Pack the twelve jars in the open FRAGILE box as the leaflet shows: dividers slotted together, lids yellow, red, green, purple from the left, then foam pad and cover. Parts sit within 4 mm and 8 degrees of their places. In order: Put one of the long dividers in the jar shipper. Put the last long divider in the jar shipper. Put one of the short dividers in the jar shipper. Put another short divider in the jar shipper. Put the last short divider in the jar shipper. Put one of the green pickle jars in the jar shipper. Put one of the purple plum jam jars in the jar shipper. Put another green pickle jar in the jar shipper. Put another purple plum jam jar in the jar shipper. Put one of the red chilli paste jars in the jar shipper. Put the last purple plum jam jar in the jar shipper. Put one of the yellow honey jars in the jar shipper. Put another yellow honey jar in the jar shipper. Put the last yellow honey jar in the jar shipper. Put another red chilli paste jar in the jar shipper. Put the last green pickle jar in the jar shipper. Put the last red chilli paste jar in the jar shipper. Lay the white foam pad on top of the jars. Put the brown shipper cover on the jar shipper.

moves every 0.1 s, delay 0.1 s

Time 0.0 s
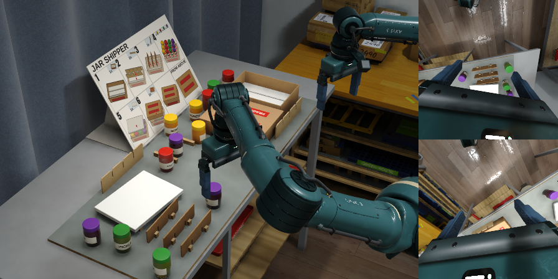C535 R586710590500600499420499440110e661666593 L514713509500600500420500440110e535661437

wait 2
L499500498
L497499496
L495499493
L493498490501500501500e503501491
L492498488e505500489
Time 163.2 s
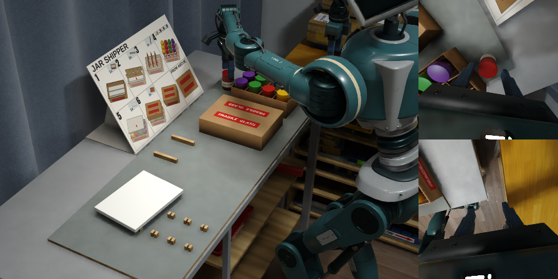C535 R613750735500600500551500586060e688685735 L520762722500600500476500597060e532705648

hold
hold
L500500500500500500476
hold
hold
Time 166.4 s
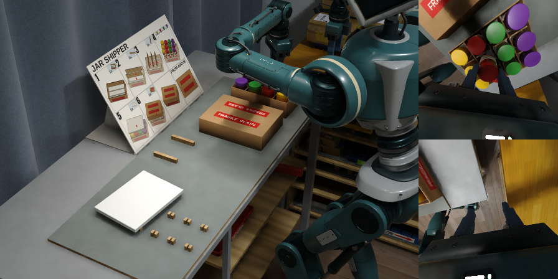C535 R613750735500600500551500586060e688685735 L559749698500600500476500597041e519699635

L500519500
L500521500
L500518500
L500513500500500500510
L500506500501500500507
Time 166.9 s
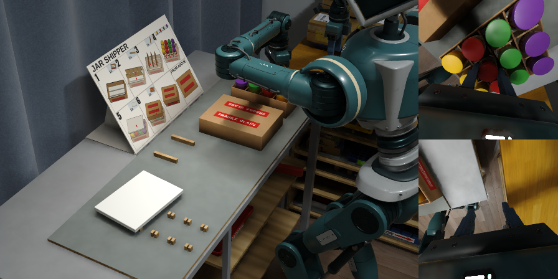C535 R613750735500600500551500586060e688685735 L559759698500600500476500597041e519704635

hold
L500500500
R499500499 L500498500
R491500496500501500500 L500490500
R480500491500503500500 L497480499
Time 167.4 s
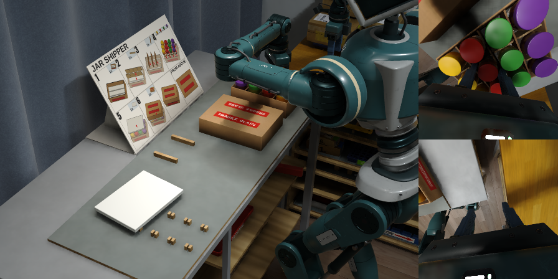C535 R613750734500600500551500586060e686684735 L559759698500600501476499597048e518704635

R467500485500505500500 L487472493500505500500e492483492
R458500480500506500500 L474471486500510500503e485481481
R452499477500507500500 L462481480500514500500
R450499476500507500500e443487501 L455494476499517500500
R449499477500507500500e443488497 L452499475500519501500
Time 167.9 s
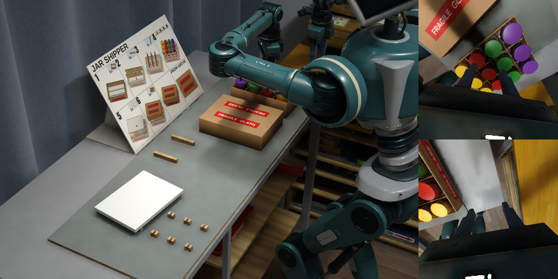C535 R592750725501600500559500580060e661677738 L547748692500600501491499600051e510698623

R449500476500507501500e444492493 L452500474500519501500
R449500476500507501500 L452500474500519500500
R450499477500507500500 L452500475500519500503
R450499477500507500500 L452501475500519501500
R450500477501507501500 L452501475499519501500
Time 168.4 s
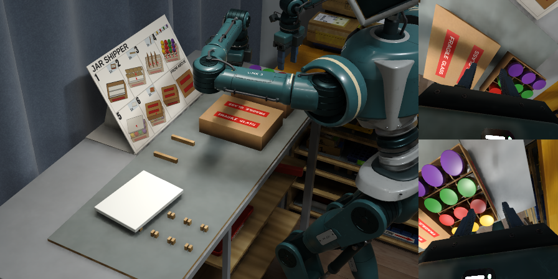C535 R564750711501600500570499572060e631675732 L520747678500600501527499596054e502699603

R450500476501507501500 L452500475499519500500
R450499477500507501500 L452500475500519500503
R452499478500507501500 L452500474500519500500e496498473
R456500480500506501500 L453500475500519501500e498497477
R466500485500505501500 L452499475500519501500e499498480
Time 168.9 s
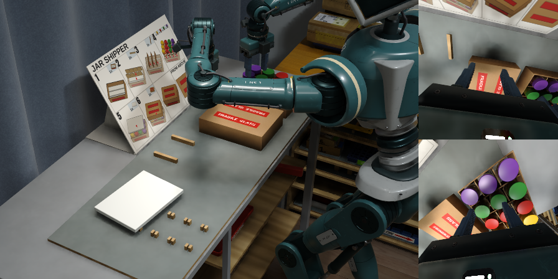C535 R538750698501600500578500562060e607679717 L495748664501600500559500581057e500699588

R478500490 L452501475500519501503
R489499496501501500500 L454501476500517500500
L458503478500513500500
L469504483500508501500
R500500501500500501500 L479505489
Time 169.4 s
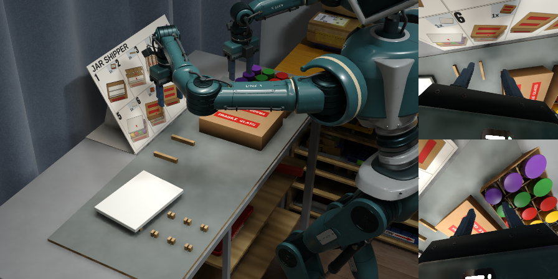C535 R530750694501600500581499559060e601681712 L470749651501600500580499561060e500700582

R500500501 L490503495
L497501498
hold
L500500500500500500500
hold
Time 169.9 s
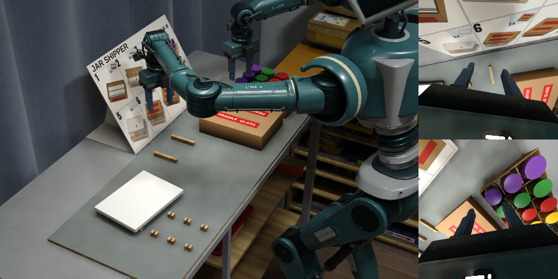C535 R530750695500600500581500559060e602681712 L467750649500600500581500559060e500700582

hold
B499504502
B497510506
B496517511
B494523515
B493528518
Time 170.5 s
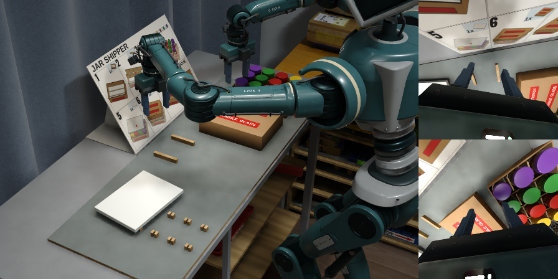C535 R524750686500600500579500561060e595681705 L462750638500600500579500562060e498700572

B492531520
B492533522
L500500500 B491533522
B491533521
B492530519
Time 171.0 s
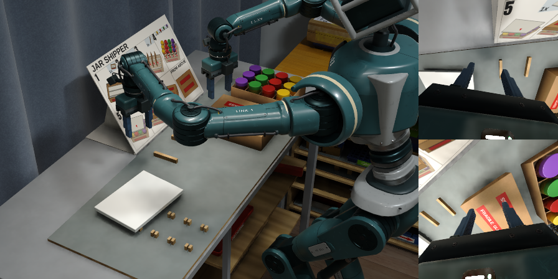C535 R509750662500600500574500567060e579681687 L452750609500600500574500568060e492700546

B493527517
B495522514
B496515511
B498508506
B499504502
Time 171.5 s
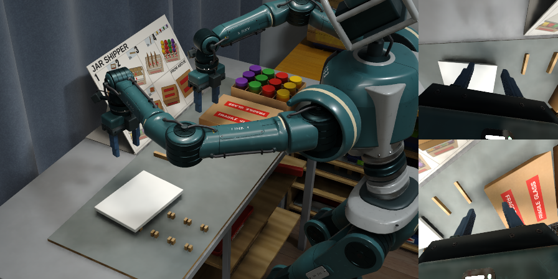C535 R502750647500600500571499571060e570681675 L447750592500600501570500571060e490700531

B500506503
B499512507
B499519511
B498525515
B497529518
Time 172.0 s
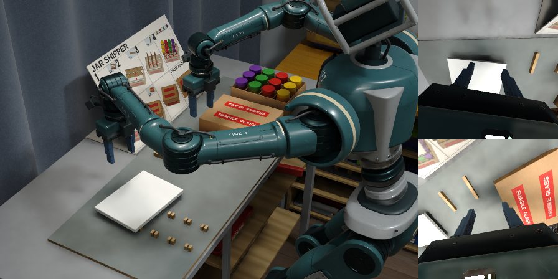C535 R496750637500600500568500573060e563681668 L442749581500600500568500573060e488700521

B497532519
B497534520
B497534520
B497533519
B497530517
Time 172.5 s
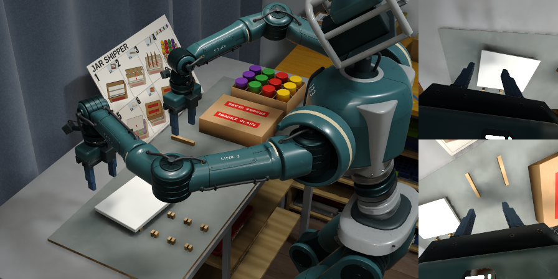C535 R483750613500600500563500578060e548681648 L434750553500600500563500578060e484700496

B497526515
B498520512
B499514509
B499508505
hold
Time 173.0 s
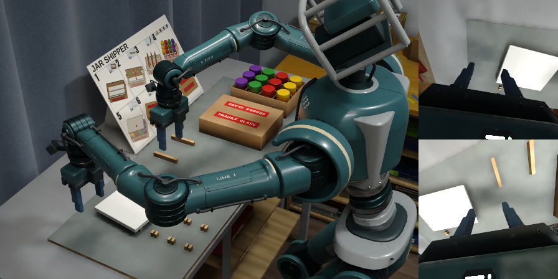C535 R476750599500600500560500580060e540681637 L430750537500600500559500581060e482700482

hold
hold
hold
hold
R499508498 L501508501
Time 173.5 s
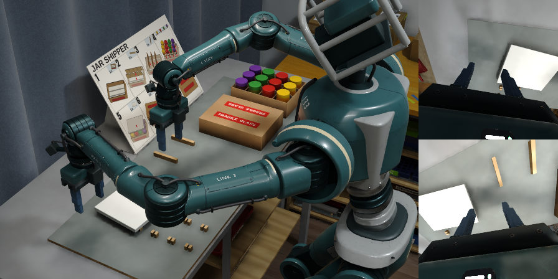C535 R477750599500600500560500580060e540681637 L430750537500600500559500581060e482700483

R497517497 L501517502
R495527494 L501528504
R493533493 L502535505
R495536495 L502536504500501500500
R497532497 L501532502
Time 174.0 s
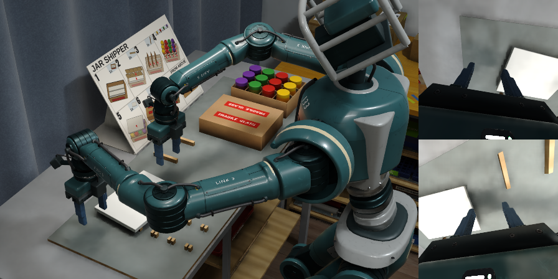C535 R474765596501600500560500580060e537690633 L431764539500600500560500580060e482706483

R498525499 L501525501
R499517498 L501517501
R497509496 L503509503
R495503494 L505503507
R495500494500499500500 L505500507
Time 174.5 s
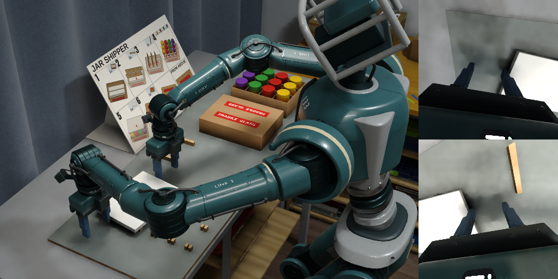C535 R473773595501600501560499580059e536695630 L432773540500600500560500580059e482709484

R496500494 L505500506
R497500494 L504500506
R498498495 L503499506
R499491496 L504491505501500499500
R500483500499498501500 L507483506501499499500
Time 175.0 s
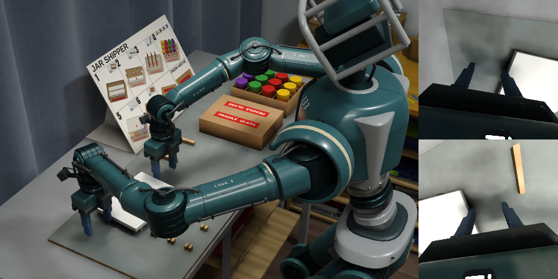C535 R472772594501600501559499581058e535695629 L433771541499600499559501581059e482709484

R503481512499493501500 L519481510501494499500e501490494
R506484525499488501500 L532485515501488499500
R508489532499485500500 L540490519501485500500
R508493533499483500500 L543493521501484499500
R508494534499482500500 L545494522500483499500
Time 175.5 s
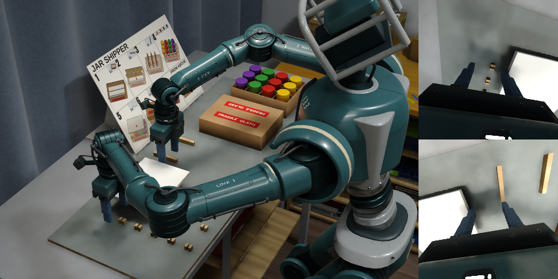C535 R476765608500600501540499592059e540690641 L449765548499600500541500591059e483706481

R507494534499483500500 L545494523500483499500
R507494532500483500500 L545494524501483499500
R507494531500483500500 L546495525501483499500e496499511
R507494530500483500500 L546495526501483499500
R507494529499482500500 L545494527500483499500
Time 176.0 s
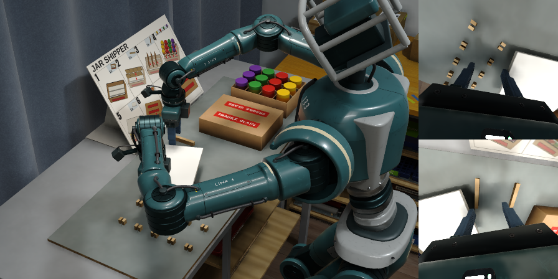C535 R479762625500600501510499600059e547689653 L473762560499600500510500599060e481707486

R506494527499482500500 L545494528500483499500
R506495526500483500500 L545495529500483499500
R507495525500483500500 L546495531501483499500
R507494524500483499500 L545494531501483500500
R507494523500483499500 L544494533501483500500e498499544
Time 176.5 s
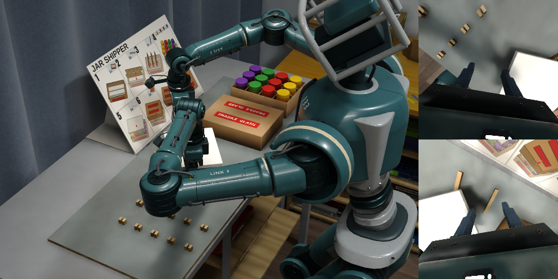C535 R482759640500600500477500597060e553688660 L497759576500600500478500598060e478708504

R507495522500483500500 L544495534500483499500
R508495521500483500500 L544495535500483499500
R508495519500483500500e511497510 L543495535500483499500
R508495518500483500500e511495509 L542495536501483500500
R509495518500483500500 L542495538501483500500
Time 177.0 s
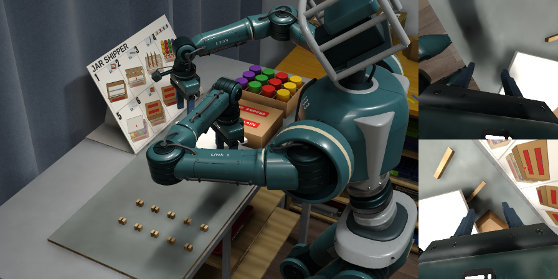C535 R486757651500600501447499585060e559687666 L520756595500600500449500586060e482708531

R510495517500483500500 L541495539500483500500
R511495516500483499500 L540495539500483499500
R512495515500483499500 L539495540501483499500
R512495514500484500500 L539495540501483500500
R512496512500485500500 L535495539500484500500
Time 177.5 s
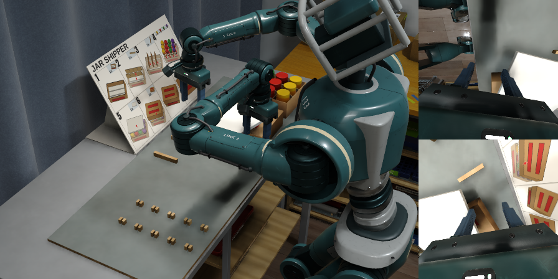C535 R492754660500600501423500564060e566686671 L542754617500600500424500565060e496707558

R511496510500486500500 L531496535500486500500
R508497507500489500500 L522497526501490500500
R506498505500493500500 L514498517501493500500
L506499509
hold
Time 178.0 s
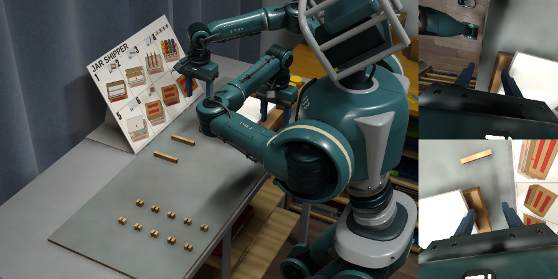C535 R496752663500600500414499550060e570686674 L553752629500600499414500551060e508706570

hold
hold
hold
L500500500 B500497500
B500493500
B500488500
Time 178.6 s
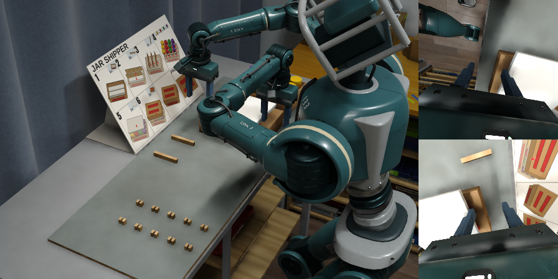C535 R496752664500600501414499550060e571686675 L553752630500600500414500551060e509706571

B500483500
B500478499
B501475499
B501471500
B500468500
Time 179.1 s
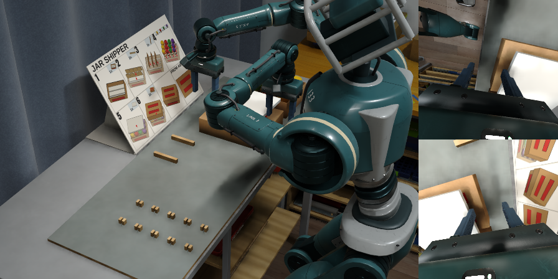C535 R502752674500600501414499551060e577686686 L558752640500600500414500551060e514706582

B500466499
B500465499
B501463500
B501463500
B501464499
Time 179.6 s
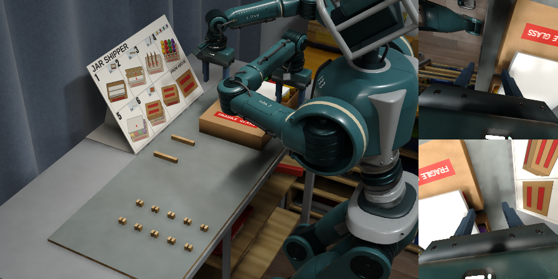C535 R511752691500600501414499551060e586686703 L567752657500600500414500552060e524706599

B500466499
B500467500
B500470500
B500473499
B500477499
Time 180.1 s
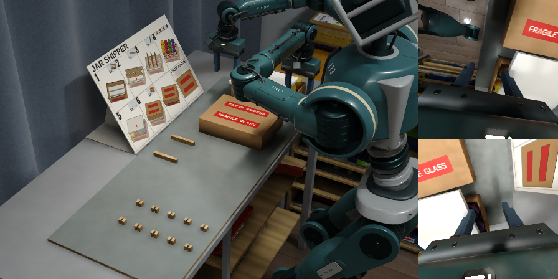C535 R520753707500600500414500551060e595686718 L576752672500600500414500552060e532706614

B501482500
B501487500
B500491500
hold
hold
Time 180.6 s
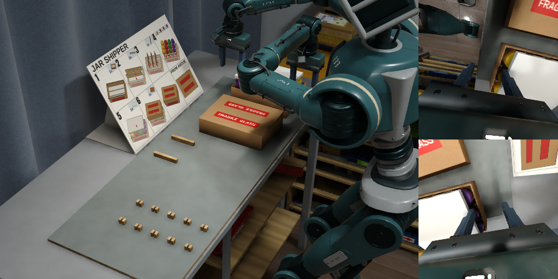C535 R523753714500600500414500551060e598686724 L580752680500600500414500552060e535706620

hold
R500500500
hold
hold
hold
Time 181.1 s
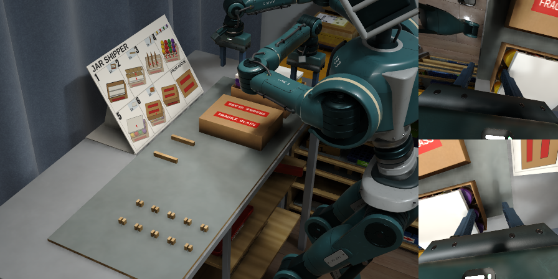C535 R524752714500600501414499551060e598686724 L580752679500600500414500552060e535706620

R500502501 L500502501
R500504502 L501504502
R500507501 L501506502
R500508500 L500507501
R500506500 L499506500
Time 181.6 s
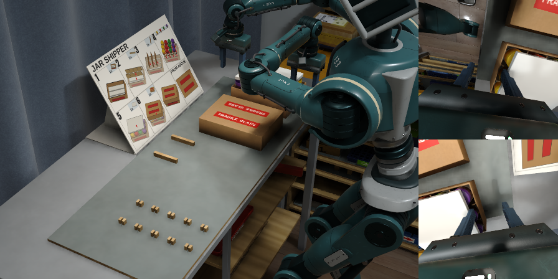C535 R523755714500600500414500551060e597687724 L580755680500600500414500552060e535707620

R500504500 L499504500
R498502501 L502502499
R496501503 L504501498
R493500504 L507500496
R493500504 L507498495
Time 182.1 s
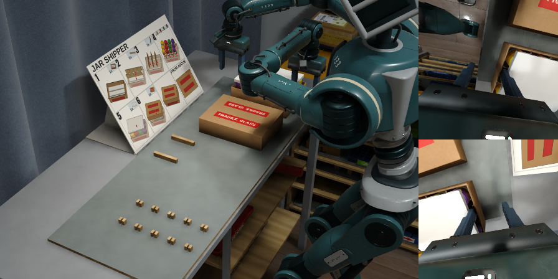C535 R522756715500600500414500551060e596688723 L582756679500600500414500552060e536708620

R495499503 L504491496
L498483497
R500500500 L485480490500499500500e484479489
L472483481e473480479
L462491475e467490470
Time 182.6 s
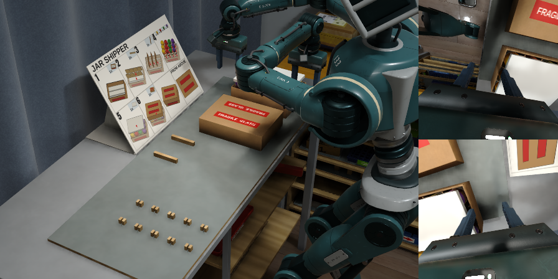C535 R521756716500600500414500551060e595688723 L576748674499600500414499551060e530701616

R500499500 L457498472
R500490500 L456501471500499500500
R501482498 L457502470
R506476489500499500500 L456502471499499500500
R513475479 L456502471
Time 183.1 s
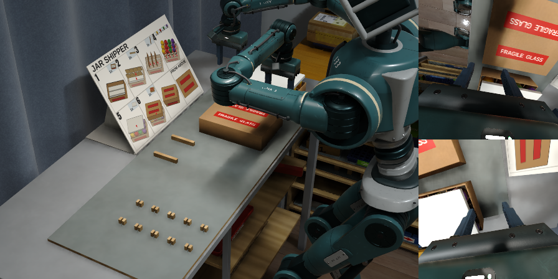C535 R522749714500600501414499550060e596686723 L553748658500600500413500550060e513703595

R519486468 L457502471
R524500461500499500500 L456502471500499501500
R526507458e509494504 L456502471e487498457
R525508457500499499500e504494501 L456501471
R524508460500499499500e502496500 L459501472500499500500
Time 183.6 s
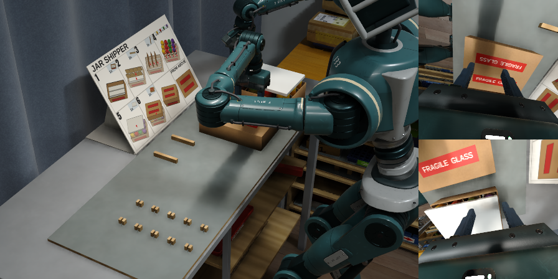C535 R534748694499600501413499549060e602681725 L529749642500600500413500549060e505703571

R522508464 L462502475
R516506474499499500500 L472501481
R510504483 L482500488
R505502492 L491500494
hold
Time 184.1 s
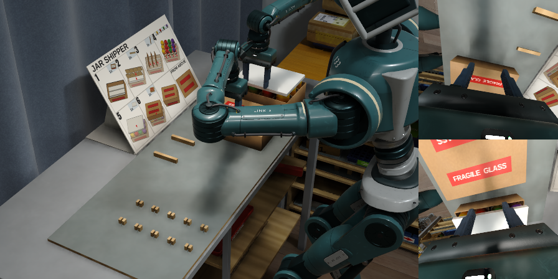C535 R542750681499600501412499548060e602681725 L516749633500600500412500548060e504704559

R500500500
hold
R500501500 L500502501
R500507498 L501508502
R499516497 L502516504
R499524497 L503524506
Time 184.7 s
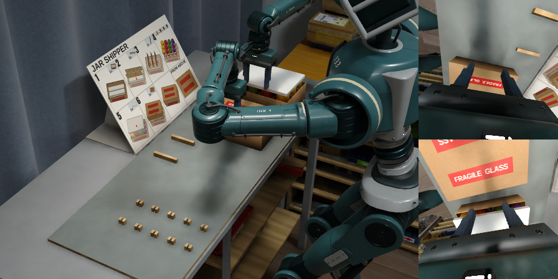C535 R542752680500600500412500548060e601682725 L516752634500600500412500548060e504705560

R499530497 L504530507500501500500
R499530497 L503531505
R499526499 L501527502
R500521500 L500522500
R500516500e497504499 L500516500
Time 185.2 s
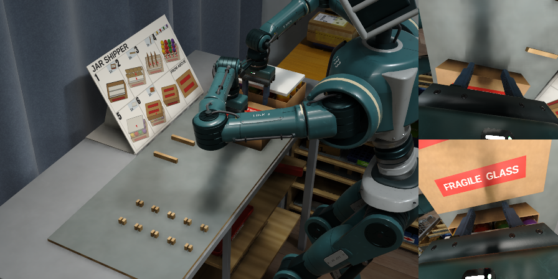C535 R541767679500600500412500548060e597689724 L518767636500600500413500549060e505713562

R498508496 L502508503
R496502493 L504503507
R496500493 L504500507
R497500495 L503500506500500500500
hold
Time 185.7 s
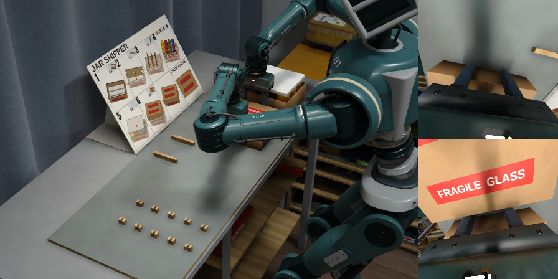C535 R541770678500600501412500548060e595690723 L518770637500600499413500549060e506714564

R497499494 L503498506
R497492494 L503491506
R497483494 L504482506e498488504
R498472493499500501500 L504472505
R498464493 L505465505
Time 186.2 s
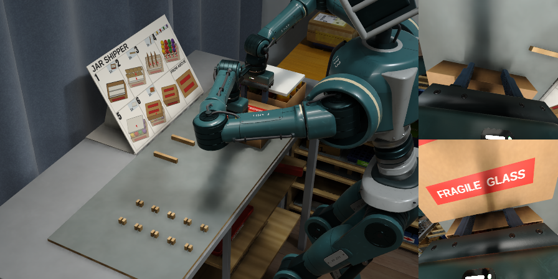C535 R540766678500600501412500548060e596687723 L518765637499600499413500549060e505710564

R498460494 L505461506
R499462497 L506461509
R505466506 L511466519
R511473516 L518473530
R517484526e530494513 L523484540501501499500
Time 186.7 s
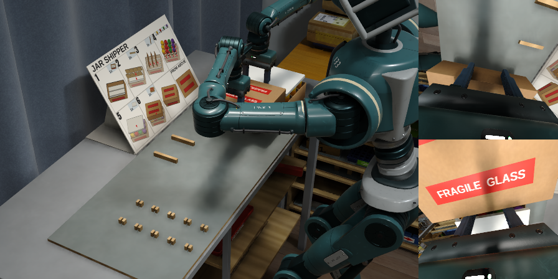C535 R542747682500600502413499548060e604680726 L520747641499600499413500549060e505702571

R521493532499501501500e535499514 L526493546
R522497534e537505514 L528498548
R522499534e537507512 L529499549
R522499534498500500500e536506509 L529498549502500500500
R522498533498501500500 L528498548502501500500
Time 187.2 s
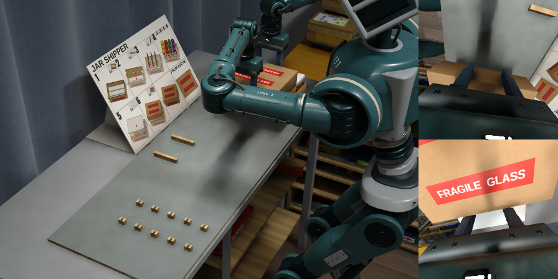C535 R555745703500600502413499550060e625682733 L532745662500600498414501550061e513700594

R520498530 L527499545
R517499526 L524499540
R511499518 L519499532
R507499509499500500500 L515498523
R502498500 L510498515
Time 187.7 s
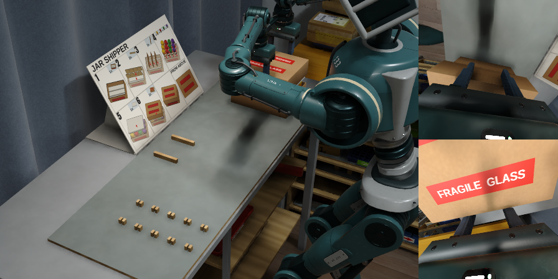C535 R565745720500600501414499551060e639686735 L541745680499600498414501552061e523699609

L507498509502500500500
R497499493
hold
R497500493 L506499507
R498506494497499502500 L508503507501499502500
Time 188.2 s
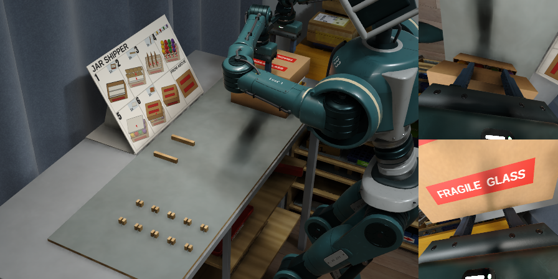C535 R566745722500600502414499551060e640686735 L542745681499600498415500552061e524699610

R499514495496499504500 L509508508500499504500
R500519495496499505500 L510513508500499504500
R500520494497499504500 L509515507500500504500
R498515493498499503500 L507513506e506502506
R497510492 L506509506e504500504
